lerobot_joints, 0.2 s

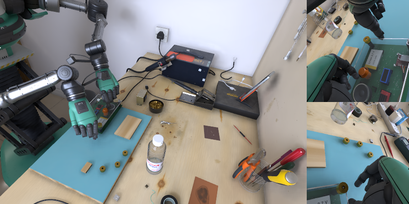R joints 47 10 -43 87 -3 -97 69, 587 -87 43, 1 0 -100, 84 -55 1, 13, tips 14 27 125, 15 66 126, 6 44 74, -10 40 66, -22 39 59. L joints 83 43 -90 103 56 -49 34, 541 62 61, 0 0 -100, -82 57 0, 34, tips 14 -13 124, 15 -80 125, 6 -43 74, -10 -40 66, -22 -39 60. Torso joints 218. Base. Camera 926 -400 558, -27 72 -64, 91 41 7
{"right_j1.pos": 46.8, "right_j2.pos": 10.1, "right_j3.pos": -43.0, "right_j4.pos": 87.1, "right_j5.pos": -3.4, "right_j6.pos": -97.1, "right_j7.pos": 69.0, "right_grip.pos": 13, "right_thumb_x.pos": 14.3, "right_thumb_y.pos": 27.2, "right_thumb_z.pos": 124.8, "right_index_x.pos": 14.9, "right_index_y.pos": 66.5, "right_index_z.pos": 125.7, "right_middle_x.pos": 6.3, "right_middle_y.pos": 43.6, "right_middle_z.pos": 74.0, "right_ring_x.pos": -9.8, "right_ring_y.pos": 39.9, "right_ring_z.pos": 66.1, "right_little_x.pos": -21.5, "right_little_y.pos": 39.3, "right_little_z.pos": 59.2, "left_j1.pos": 83.1, "left_j2.pos": 43.4, "left_j3.pos": -90.3, "left_j4.pos": 102.6, "left_j5.pos": 56.1, "left_j6.pos": -48.9, "left_j7.pos": 34.1, "left_grip.pos": 35, "left_thumb_x.pos": 13.7, "left_thumb_y.pos": -13.0, "left_thumb_z.pos": 123.9, "left_index_x.pos": 15.1, "left_index_y.pos": -80.0, "left_index_z.pos": 125.0, "left_middle_x.pos": 6.1, "left_middle_y.pos": -43.4, "left_middle_z.pos": 74.1, "left_ring_x.pos": -9.8, "left_ring_y.pos": -40.0, "left_ring_z.pos": 65.8, "left_little_x.pos": -21.5, "left_little_y.pos": -38.9, "left_little_z.pos": 59.5, "t1.pos": 217.5, "forward.pos": 0.0, "left.pos": 0.0, "turn_left.pos": 0.0}

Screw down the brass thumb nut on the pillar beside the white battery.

{"right_j1.pos": 46.5, "right_j2.pos": 12.1, "right_j3.pos": -42.8, "right_j4.pos": 89.4, "right_j5.pos": -1.0, "right_j6.pos": -94.8, "right_j7.pos": 64.8, "right_grip.pos": 18, "right_thumb_x.pos": 15.4, "right_thumb_y.pos": 24.2, "right_thumb_z.pos": 124.8, "right_index_x.pos": 14.9, "right_index_y.pos": 69.5, "right_index_z.pos": 125.7, "right_middle_x.pos": 6.2, "right_middle_y.pos": 44.4, "right_middle_z.pos": 73.6, "right_ring_x.pos": -9.9, "right_ring_y.pos": 40.3, "right_ring_z.pos": 66.1, "right_little_x.pos": -20.8, "right_little_y.pos": 39.6, "right_little_z.pos": 59.4, "left_j1.pos": 82.3, "left_j2.pos": 43.4, "left_j3.pos": -90.7, "left_j4.pos": 102.5, "left_j5.pos": 54.9, "left_j6.pos": -48.1, "left_j7.pos": 35.0, "left_grip.pos": 32, "left_thumb_x.pos": 19.2, "left_thumb_y.pos": -15.6, "left_thumb_z.pos": 124.5, "left_index_x.pos": 15.1, "left_index_y.pos": -79.0, "left_index_z.pos": 126.0, "left_middle_x.pos": 6.1, "left_middle_y.pos": -43.4, "left_middle_z.pos": 74.2, "left_ring_x.pos": -9.9, "left_ring_y.pos": -40.0, "left_ring_z.pos": 65.9, "left_little_x.pos": -21.3, "left_little_y.pos": -39.0, "left_little_z.pos": 59.5, "t1.pos": 217.2, "forward.pos": 0.0, "left.pos": -0.1, "turn_left.pos": 0.0}
